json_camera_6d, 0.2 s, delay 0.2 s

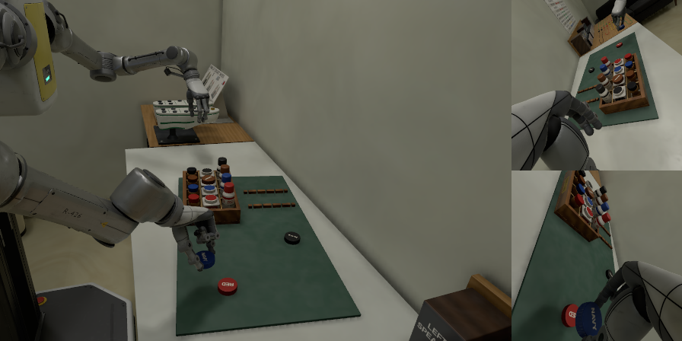R -113 190 777, 33 91 26, 37 -37 85, 27, tips 13 19 134, 16 77 136, 7 48 69, -11 46 61. L -241 -219 1411, -8 90 43, -63 -38 67, 60, tips 12 -13 134, 26 -89 136, 7 -89 135, -11 -44 71. Base. Camera 636, 7 -90 -43
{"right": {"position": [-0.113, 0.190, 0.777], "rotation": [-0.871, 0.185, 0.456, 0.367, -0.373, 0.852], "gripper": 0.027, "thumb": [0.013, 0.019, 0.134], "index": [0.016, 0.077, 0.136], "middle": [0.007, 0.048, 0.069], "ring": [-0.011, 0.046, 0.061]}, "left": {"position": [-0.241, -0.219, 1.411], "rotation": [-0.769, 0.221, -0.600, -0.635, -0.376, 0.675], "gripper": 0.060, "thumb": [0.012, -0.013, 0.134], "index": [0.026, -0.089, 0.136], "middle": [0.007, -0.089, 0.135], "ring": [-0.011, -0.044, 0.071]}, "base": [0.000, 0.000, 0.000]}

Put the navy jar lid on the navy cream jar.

{"right": {"position": [-0.119, 0.117, 0.850], "rotation": [-0.933, 0.303, 0.194, 0.050, -0.424, 0.904], "gripper": 0.012, "thumb": [0.014, 0.033, 0.132], "index": [0.018, 0.063, 0.133], "middle": [0.007, 0.048, 0.068], "ring": [-0.011, 0.046, 0.061]}, "left": {"position": [-0.241, -0.219, 1.411], "rotation": [-0.769, 0.220, -0.600, -0.635, -0.375, 0.676], "gripper": 0.060, "thumb": [0.013, -0.013, 0.134], "index": [0.026, -0.089, 0.135], "middle": [0.007, -0.089, 0.135], "ring": [-0.011, -0.044, 0.072]}, "base": [0.000, 0.000, 0.000]}
